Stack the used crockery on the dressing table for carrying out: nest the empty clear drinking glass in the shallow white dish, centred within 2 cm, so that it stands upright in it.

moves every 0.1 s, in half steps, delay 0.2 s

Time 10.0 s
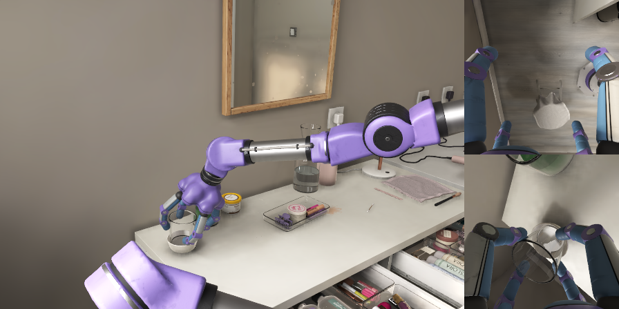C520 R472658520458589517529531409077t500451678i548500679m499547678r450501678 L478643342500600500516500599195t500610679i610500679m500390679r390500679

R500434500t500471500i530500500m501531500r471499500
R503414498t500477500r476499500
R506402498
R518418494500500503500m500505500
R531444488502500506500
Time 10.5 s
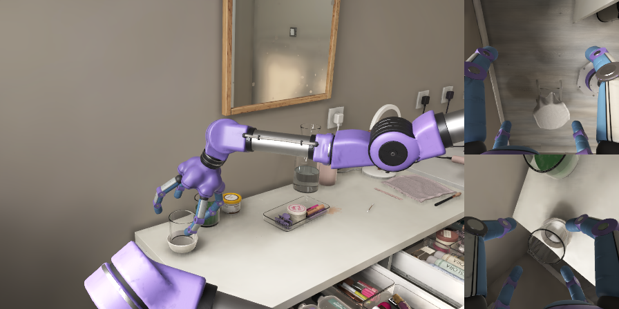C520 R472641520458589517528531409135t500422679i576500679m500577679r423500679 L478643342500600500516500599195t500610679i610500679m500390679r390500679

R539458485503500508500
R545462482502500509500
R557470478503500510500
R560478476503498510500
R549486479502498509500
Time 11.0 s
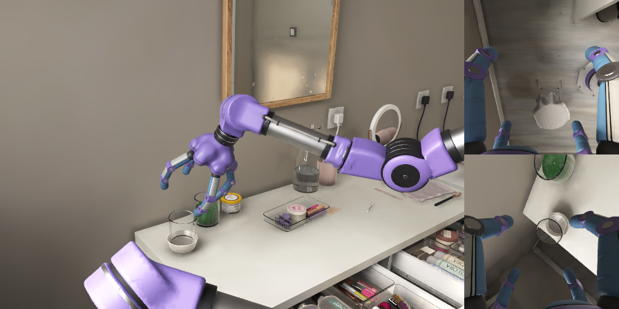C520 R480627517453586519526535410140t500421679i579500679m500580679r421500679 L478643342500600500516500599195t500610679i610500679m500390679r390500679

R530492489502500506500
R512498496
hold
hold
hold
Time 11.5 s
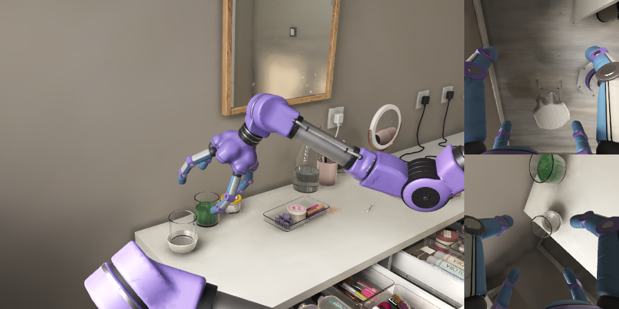C520 R490623513447582522524539411140t500421679i579500679m500580679r421500679 L478643342500600500516500599195t500610679i610500679m500390679r390500679

hold
hold
hold
hold
hold
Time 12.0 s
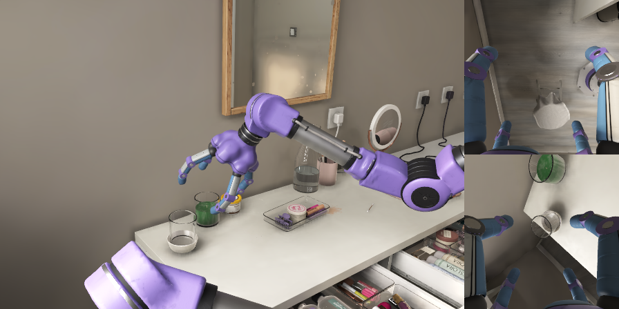C520 R490623513447582521524539411140t500421679i579500679m500580679r421500679 L478643342500600500516500599195t500610679i610500679m500390679r390500679

hold
hold
hold
hold
hold
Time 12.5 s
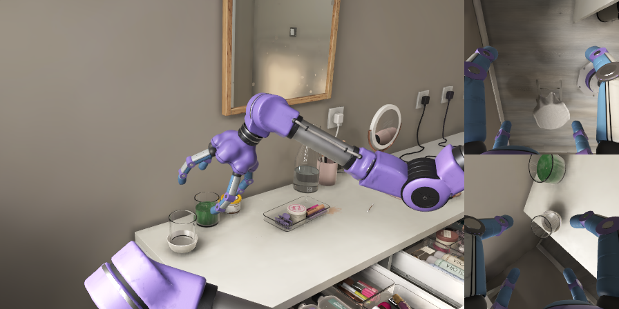C520 R490623513447582521524539411140t500421679i579500679m500580679r421500679 L478643342500600500516500599195t500610679i610500679m500390679r390500679

done
